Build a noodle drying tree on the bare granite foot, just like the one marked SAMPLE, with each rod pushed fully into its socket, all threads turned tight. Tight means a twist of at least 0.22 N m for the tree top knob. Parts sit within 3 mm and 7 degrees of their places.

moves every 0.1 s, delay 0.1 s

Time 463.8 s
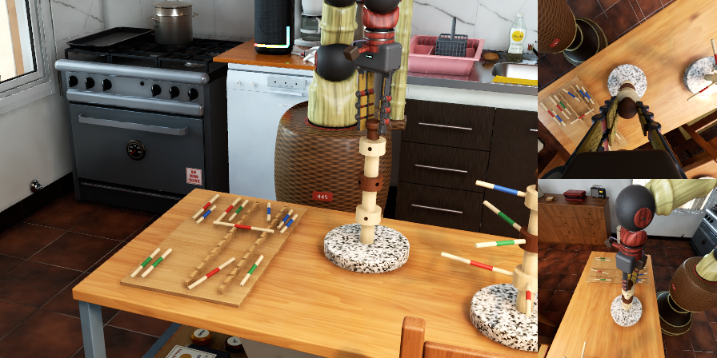C522 R560617615501600500556500417035e555520717

R499498502500557500500
R499498502500557500500
R499498502500557500500
R499498502500556500500
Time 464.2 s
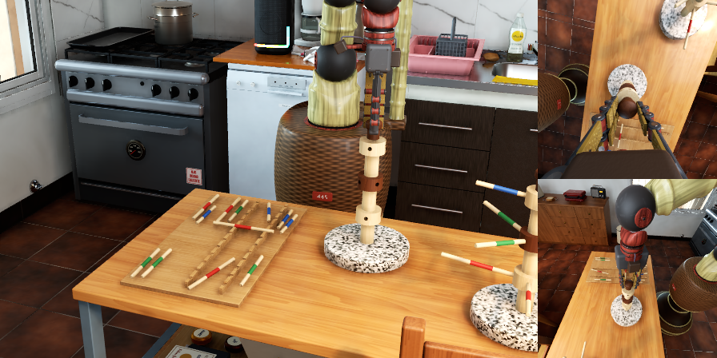C522 R560617615501600500488500401035e555520717

R499498502500556500500
R498498501500557500500
R498498501500557500500
R498498501500557500500
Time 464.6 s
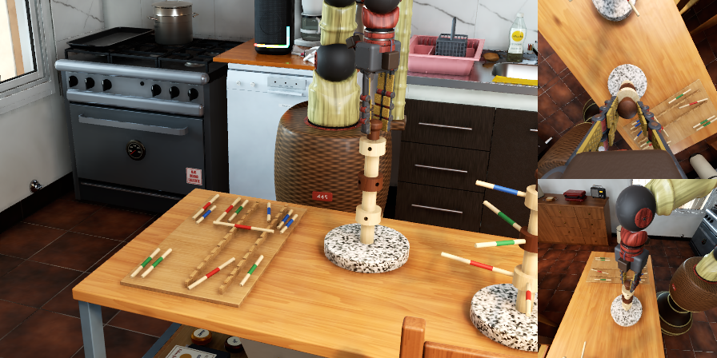C522 R560617615501600500415500448035e555520717

R499498501500557500500
R498498501500556500500
R498498501500556500500
R498498501500556500500
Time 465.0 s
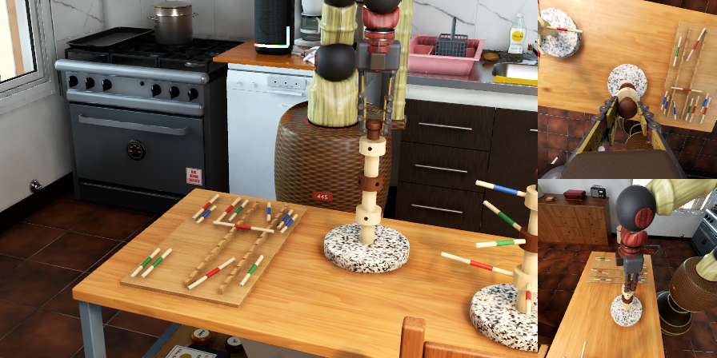C522 R560617615500600500403500526035e555520717

R498498501500557500500
R498498501500557500500
R498498501500557500500
R498498501500556500500
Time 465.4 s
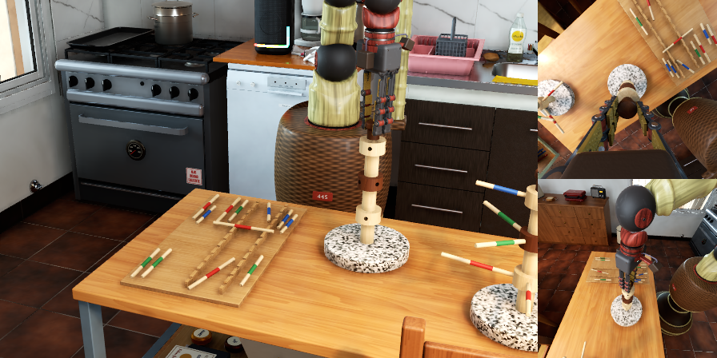C522 R560617615500600500444500583035e555520717

R498498501500556500500
R498498501500556500500
R498498501500557500500
R498497501500557500500
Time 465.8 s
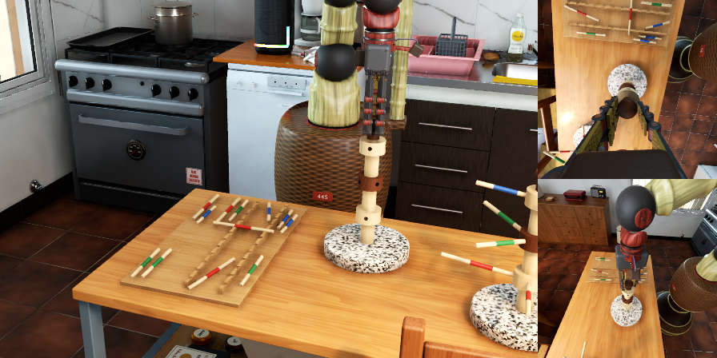C522 R560617615501600500520500598035e555520717

R498497502500556500500
R498497502500556500500
R498497502500545500500
R498497502500523500500
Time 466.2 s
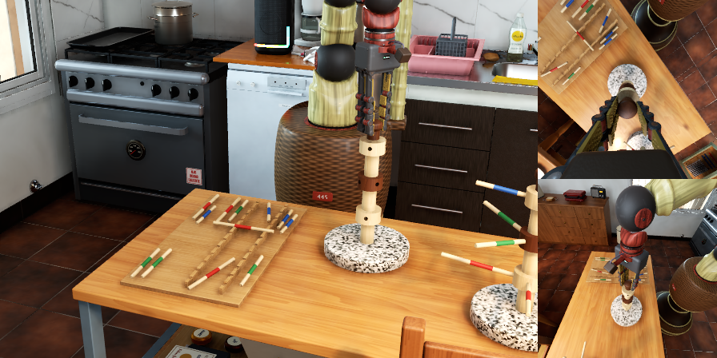C522 R560617615501600500589500545035e555520717

hold
hold
R498497502500500500511
hold
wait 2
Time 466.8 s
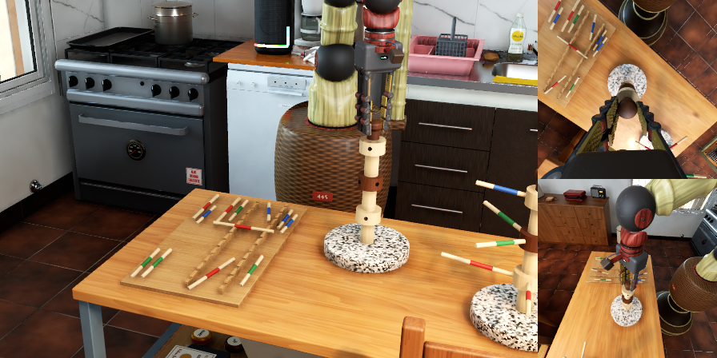C522 R560617615501600500594500534035e555520717

hold
hold
hold
hold
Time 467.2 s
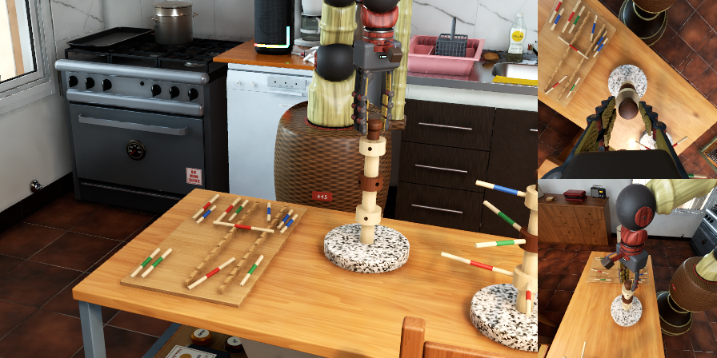C522 R559617615501600500594499534046e555519717

R500499501500496500500
R499498501500478500500
R499498501500457500500
R499498501500446500500
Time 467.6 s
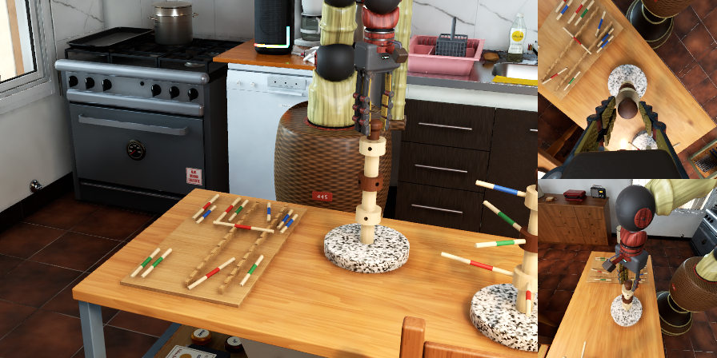C522 R560617615500600500589500546046e555520717

R499498502500444500500
R499498502500444500500
R499498502500444499500
R499498501500444499500
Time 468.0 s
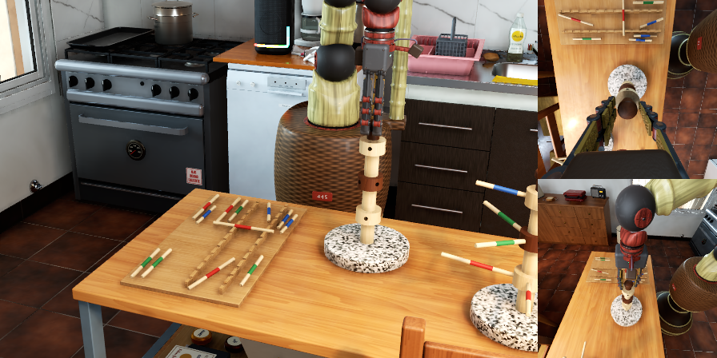C522 R560617615500600500520500598046e555520717

R499498501499444500500
R499498501499444500500
R500498502500444500500
R499499502500444500500
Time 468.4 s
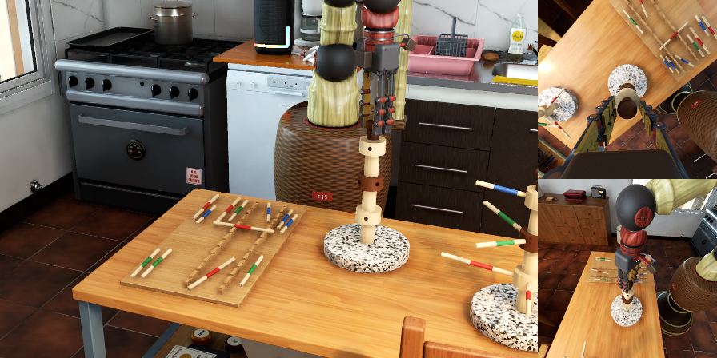C522 R560617615501600500452501588046e555519717

R499499501500444500500
R499498501500444500500
R499498501500444500500
R499498502499444500500
